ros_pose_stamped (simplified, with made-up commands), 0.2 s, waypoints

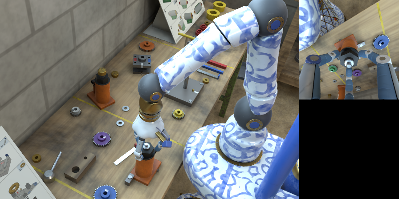R 315 206 138, 0 -1 -100, 85 52 0, 56, tips 0 -36 146, 31 18 146, -31 18 146. Base. Camera 66 810 962, 28 -67 -69, -89 -45 7
pose: {position: {x: 0.3146, y: 0.2064, z: 0.1382}, orientation: {x: 0.490, y: 0.871, z: -0.004, w: 0.003}}
gripper: {position: 0.0556}
thumb: {thumb_x: 0.0000, thumb_y: -0.0357, thumb_z: 0.1464}
index: {index_x: 0.0305, index_y: 0.0181, index_z: 0.1460}
middle: {middle_x: -0.0314, middle_y: 0.0181, middle_z: 0.1463}
base: {forward: 0.0000, left: 0.0000, turn_left: 0.000}

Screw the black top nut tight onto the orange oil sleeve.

pose: {position: {x: 0.3146, y: 0.2065, z: 0.1389}, orientation: {x: 0.278, y: 0.961, z: -0.003, w: 0.004}}
gripper: {position: 0.0557}
thumb: {thumb_x: 0.0000, thumb_y: -0.0362, thumb_z: 0.1464}
index: {index_x: 0.0303, index_y: 0.0178, index_z: 0.1459}
middle: {middle_x: -0.0323, middle_y: 0.0184, middle_z: 0.1463}
base: {forward: 0.0002, left: 0.0001, turn_left: 0.000}
